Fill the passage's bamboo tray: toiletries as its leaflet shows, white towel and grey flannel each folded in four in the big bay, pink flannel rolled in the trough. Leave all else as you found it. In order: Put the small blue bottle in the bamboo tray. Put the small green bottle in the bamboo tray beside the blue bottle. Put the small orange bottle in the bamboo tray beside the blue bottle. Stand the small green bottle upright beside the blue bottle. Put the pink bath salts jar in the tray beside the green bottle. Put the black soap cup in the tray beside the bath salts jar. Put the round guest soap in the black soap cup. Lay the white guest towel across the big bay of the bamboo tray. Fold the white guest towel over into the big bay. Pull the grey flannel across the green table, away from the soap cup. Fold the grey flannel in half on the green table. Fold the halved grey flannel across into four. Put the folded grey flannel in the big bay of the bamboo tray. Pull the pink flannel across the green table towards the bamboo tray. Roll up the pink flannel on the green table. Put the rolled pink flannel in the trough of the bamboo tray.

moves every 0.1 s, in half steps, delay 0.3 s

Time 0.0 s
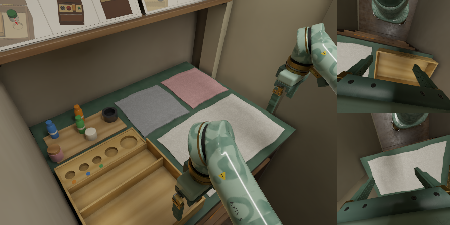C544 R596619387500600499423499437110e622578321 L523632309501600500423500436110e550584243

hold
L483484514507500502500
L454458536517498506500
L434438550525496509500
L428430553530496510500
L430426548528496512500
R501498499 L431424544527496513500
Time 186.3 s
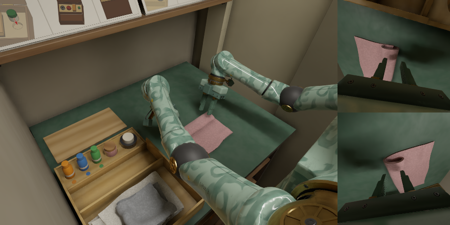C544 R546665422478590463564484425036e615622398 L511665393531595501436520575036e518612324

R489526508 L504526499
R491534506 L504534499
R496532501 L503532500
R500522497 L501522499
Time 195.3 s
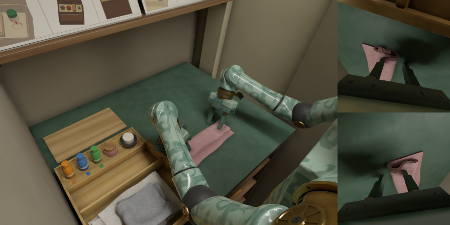C544 R555673410478590463563484424048e626632389 L522672382539591514436516575048e526632307

R510504482500500500460 L512504486500500500460
R520504472500500500460 L522504474500500500460
R519504476500500500460 L519504476500500500460
R507508493501500501493 L506506492500500503490
R501510499500500500495 L499510499499500501495
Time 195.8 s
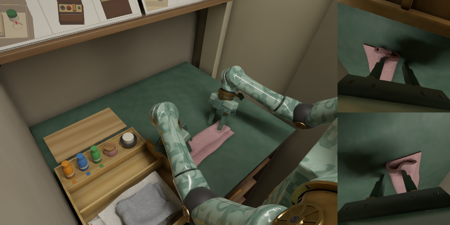C544 R555673409478590463563484424043e627633389 L523673381539591514436516575048e526633306

R504510496500500497495 L500508497499500501495
hold
hold
hold
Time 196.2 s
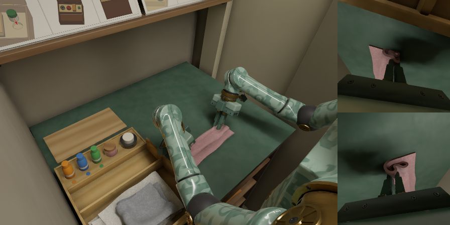C544 R557672406477590464564486424008e630634388 L525672378539591515436515575005e528635304

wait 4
R510502496518498507500 L500500494515500519500
R516492493536498518500 L502492490531500534500
R520486489545500523500e559536437 L505486485539500543500
R520484489545500523500e558532430 L506482483537502544500
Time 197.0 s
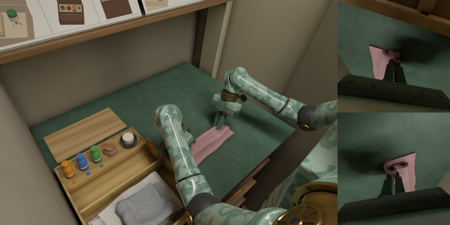C544 R557672406477591465564487424008e630634388 L525672378538591516435514575005e528635304

R524482485543500522500 L512480478529500542500
R530482476541502522500 L520482469521496539500
R533490471541502525500 L526490464516492537500
R533498468541502525500 L526498464515492536500
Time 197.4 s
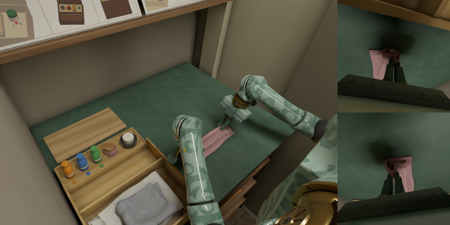C544 R560669404460591493563522426007e641641377 L527669376510591540437474574005e532643289

R529506472541504525500 L523508466515494530500
R527514476541504528500e582484404 L520514469517496526500
R526518478541502528500e578476405 L519518471519496523500
R524516479538502525500e564472416 L519520473519496523500
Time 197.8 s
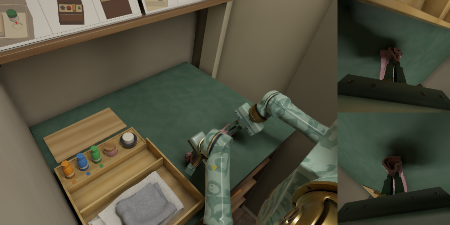C544 R566668397445581518555552435006e657643360 L532667369486585551444451566005e536646275

R517510486525502517500e539480446 L510514482512498516500
Re516490473
hold
hold
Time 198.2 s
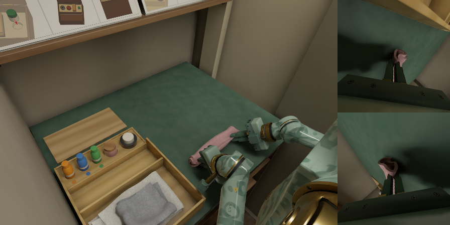C544 R571671392431563537542576450006e673639342 L537671364472574561451435558005e536647263

hold
R500498500500500500500 L500498500500500500500
hold
R501500501
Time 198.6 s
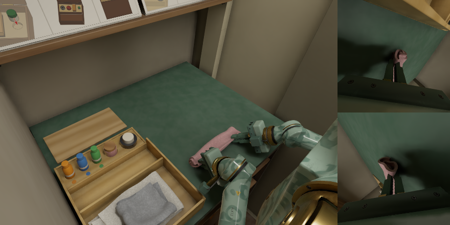C544 R571671392430561538541578452006e675638339 L537671363472574562452434557005e535647262

hold
R500500500500500500500 L500500500500500500500
hold
hold
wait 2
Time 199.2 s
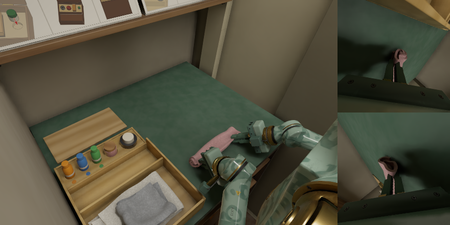C544 R571671392430561538541577452006e675638340 L537671364472574562452434557005e535647262

R500498500500500500524 L499500499500500500525
hold
hold
R503506497
R507496496493504490500 L503490494497502494500
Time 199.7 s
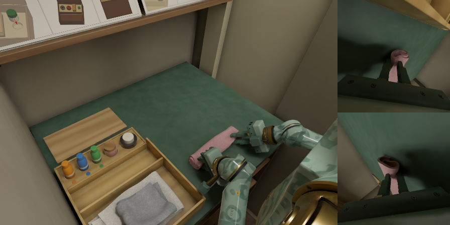C544 R570670392429560538541578452029e675638340 L537671364473574562452434557030e535647262

R516480490481506474500 L504474487496508479500
R517464489467508465500 L509462486492512466500
R511460492460506464500 L513462493489514460500
R503470500454500467500 L515470510481510463500
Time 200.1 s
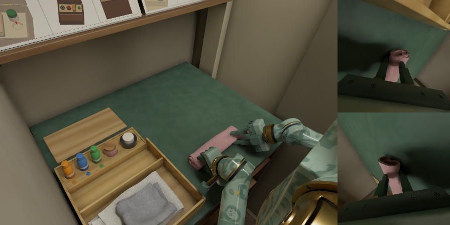C544 R571670392433565536544574449030e674638340 L538669363476575561450436559030e535647261

R493484510445494475500 L516484529469504466500
R486494517441492482500 L516496543460500470500
R484498521439490486500 L516498548457498470500e526476631
R487496518452492488500 L512496538465498475500e505474601
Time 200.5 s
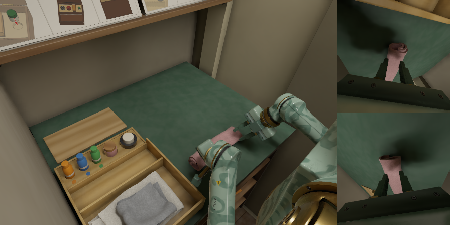C544 R573663390452586515557543430030e660644348 L540663363502584554441458568030e535647266

R494494508475496494500 L505496517483500488500
hold
R501498496
R500500500
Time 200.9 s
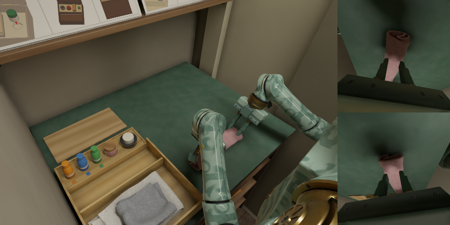C544 R570663395461590479564510424030e648643368 L543663371519594530435489575030e540643289

R497504506500500500540 L500504506499500501540
R496508510500500500540 L500508511499500501540
R496516510500500500540 L500516511500500500540
R497528506500500500517 L498528507501500499516
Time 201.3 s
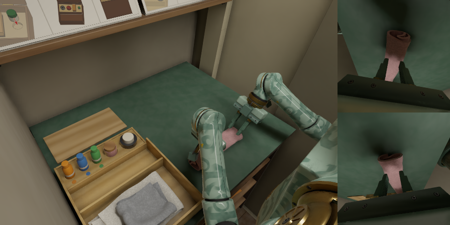C544 R570662394461589478564509424030e648642371 L543662371519594530435489575030e540643291

R499538501e488512467 L499536501
R501540499e488512464 L499540499
R501530499 L500530500
L500514500
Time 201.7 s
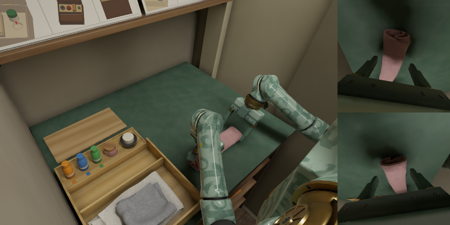C544 R569667396461589478564509424086e646643369 L543667373519594529435490575086e538643291

R500504500
hold
hold
R500498500500500500460 L500500497500500500460
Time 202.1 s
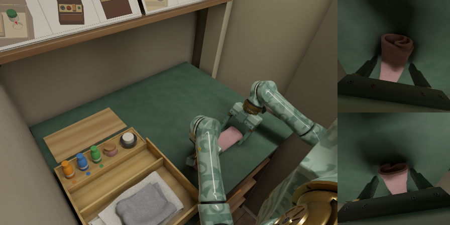C544 R570672396461589478564509424086e644645364 L543672373519594529435490575086e537643289

R500498500500500500460 L501500499500500500460
R501498499500500500460 L500500500500500500460
R501500499500500500490 L500498500
R500500500500500500490
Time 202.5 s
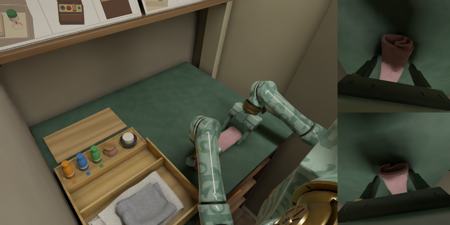C544 R569672396461589478564509424063e644645364 L543672373519594529435490575086e537643289

R500500500500500500490 L500500500500500500460
R500500500500500500490 L500500500500500500490
R500500500500500500490 L500500500500500500490
R500500500501500499491 L500500500500500500490
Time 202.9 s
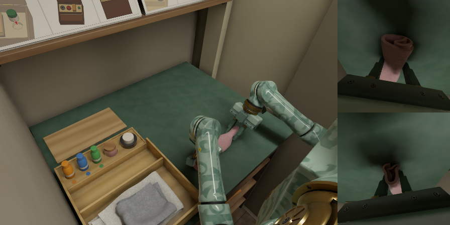C544 R569672396461589478564509424027e644645364 L543672373519594529435490575044e537643289

L500500500499500501490
L500500500499500501490
L500500500500500500490
R501502501500500500496 L500500500500500500490
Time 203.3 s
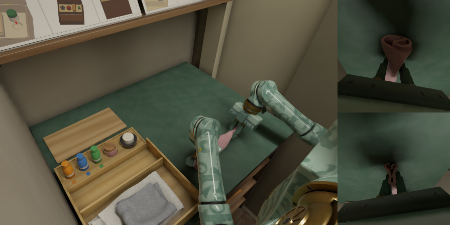C544 R569672396461589478564509424013e644645365 L543672373519594529435490575022e537643289

L499502499500500500494
hold
hold
hold
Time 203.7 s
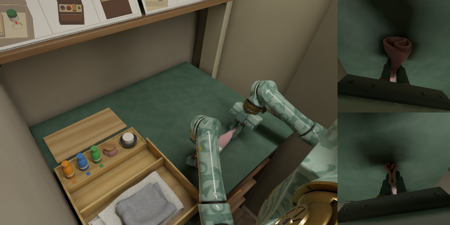C544 R569672396461589478564509424012e644645365 L543672373519594529435490576013e537643289

hold
R491470503510500507500 L490468501507496519500
R482438504518500513500e499500499 L482436504515494536500
R474422502522500517500e492502497 L474420502520494544500
R465424498521500519500e482504495 L465424498519496546500
R442440486517500514500e459504498 L442440486511496534500
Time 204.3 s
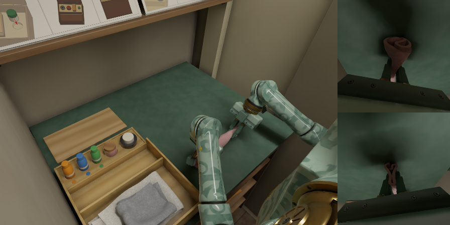C544 R569670396459589480564512424012e645645365 L542670373515594531435486575012e537643289

R420458477513500507500e436502500 L421458476500494520500
R404474470508502503500e421500496 L404474470493494510500
R399486467506502503500e418496490 L400486466490494507500
R400492466504500501500e420492486 L400490466490496507500
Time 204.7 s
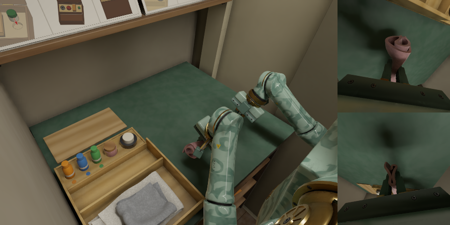C544 R561655395449586492561530427012e640645364 L534655373487590542441459569012e536643288

R400492466504500501500e421488487 L399490464490496507500
R399492464507502502500 L399492464491494506500
R399494464 L397492463491494506500
R400492466506500503500 L399490464490494507500
